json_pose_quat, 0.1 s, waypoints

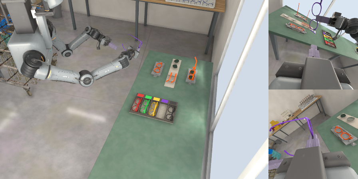R 741 135 240, 51 81 -31, 74 -59 -33, 4. L 567 231 205, 77 -56 -31, -47 -82 31, 0. Base. Camera 507 -1380 1262, 10 71 -69, 99 -12 2
{"right": {"position": [0.741, 0.135, 0.240], "rotation": [0.371, -0.766, -0.260, -0.457], "gripper": 0.004}, "left": {"position": [0.567, 0.231, 0.205], "rotation": [0.272, 0.802, -0.120, 0.519], "gripper": 0.000}, "base": [0.000, 0.000, 0.000]}

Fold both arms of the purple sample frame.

{"right": {"position": [0.738, 0.142, 0.240], "rotation": [0.370, -0.761, -0.277, -0.455], "gripper": 0.000}}
